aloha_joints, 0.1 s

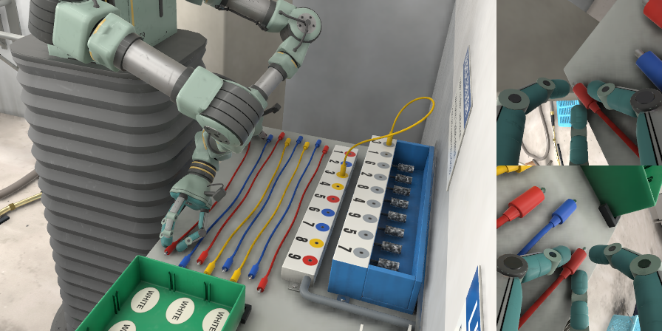R joints 73 6 -139 111 -141 122 50, 266 -239 20, -5 -81 -59, -89 -23 40, 22, tips 0 -18 146, 17 10 146, -16 10 147. L joints 71 22 -137 117 -152 126 48, 242 323 20, -15 79 -59, 91 -12 -40, 22, tips 0 18 146, 17 -10 147, -17 -10 147. Torso joints 462. Base. Camera 674 -996 730, -27 81 -52, 94 33 4
[1.243, 0.392, -2.397, 2.040, -2.646, 2.196, 0.837, 0.16, 0.000, 0.018, 0.146, 0.017, -0.010, 0.147, -0.017, -0.010, 0.147, 1.278, 0.101, -2.423, 1.931, -2.468, 2.134, 0.878, 0.16, 0.000, -0.018, 0.146, 0.017, 0.010, 0.146, -0.016, 0.010, 0.147, 0.462, 0.000, 0.000, 0.000]

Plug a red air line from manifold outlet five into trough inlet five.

[1.238, 0.387, -2.395, 2.032, -2.645, 2.194, 0.836, 0.09, 0.000, 0.014, 0.147, 0.013, -0.008, 0.147, -0.013, -0.007, 0.147, 1.276, 0.104, -2.425, 1.929, -2.469, 2.130, 0.875, 0.10, 0.000, -0.014, 0.146, 0.014, 0.008, 0.146, -0.012, 0.007, 0.147, 0.462, 0.000, 0.000, 0.000]
